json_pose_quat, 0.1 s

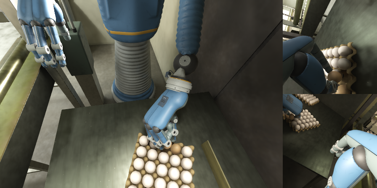R 590 -363 1153, 0 0 -100, 100 0 0, 154, tips 26 -17 196, 37 167 199, 7 168 200, -22 168 194. L 981 17 949, 54 24 -81, -37 93 2, 17, tips 27 -45 198, 28 -103 200, 12 -72 101, -19 -69 90. Camera 1119 -128 1481, -59 13 -80, 17 99 3
{"right": {"position": [0.590, -0.363, 1.153], "rotation": [0.001, -0.707, -0.707, 0.000], "gripper": 0.154, "thumb": [0.026, -0.017, 0.196], "index": [0.037, 0.167, 0.199], "middle": [0.007, 0.168, 0.200], "ring": [-0.022, 0.168, 0.194]}, "left": {"position": [0.981, 0.017, 0.949], "rotation": [0.300, -0.178, 0.935, 0.069], "gripper": 0.017, "thumb": [0.027, -0.045, 0.198], "index": [0.028, -0.103, 0.200], "middle": [0.012, -0.072, 0.101], "ring": [-0.019, -0.069, 0.090]}}

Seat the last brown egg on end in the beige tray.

{"right": {"rotation": [0.002, -0.707, -0.707, 0.000]}, "left": {"position": [0.982, 0.016, 0.930], "rotation": [0.311, -0.172, 0.932, 0.073], "gripper": 0.001, "thumb": [0.028, -0.054, 0.196], "index": [0.029, -0.095, 0.198], "middle": [0.011, -0.072, 0.101], "ring": [-0.018, -0.069, 0.090]}}
